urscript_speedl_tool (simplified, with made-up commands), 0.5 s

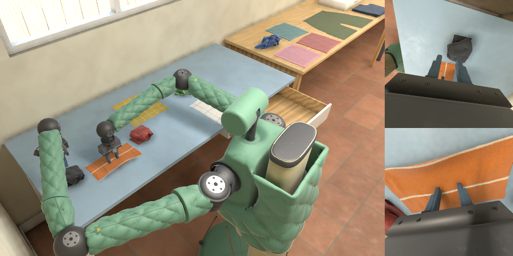R -436 1215 1142, 0 100 1, -71 0 -70, 39. L -600 1049 964, 0 100 0, -69 -1 72, 34. Base. Camera 2031, -1 66 75, 100 1 0

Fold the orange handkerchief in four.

right: speedl(in_tool([0.000, 0.000, 0.011, 0.00, 0.00, 0.00]), a=5)
right: rq_move(165)
left: speedl(in_tool([0.000, 0.000, 0.000, 0.00, 0.00, 0.00]), a=5)
left: rq_move(177)
set_base([0.000, 0.000, 0.000])
